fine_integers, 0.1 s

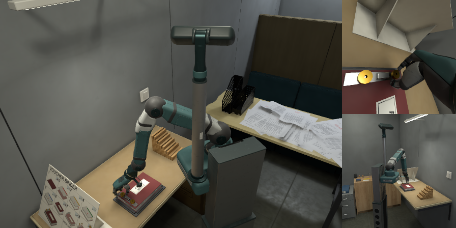R 209 502 65, 9 -2 -100, 19 98 0, 21, tips 15 23 124, 14 76 125, 6 43 73. Base. Camera -771 536 1188, 79 -28 -54, -36 -93 -4
20901,50234,6472,2861,30383,-153,2126,1498,2333,12448,1396,7597,12546,622,4322,7343,0,0,0

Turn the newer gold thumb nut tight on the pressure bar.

20764,50272,6493,-1306,28399,313,1854,1486,2341,12452,1496,6997,12546,618,4399,7374,-11,0,5
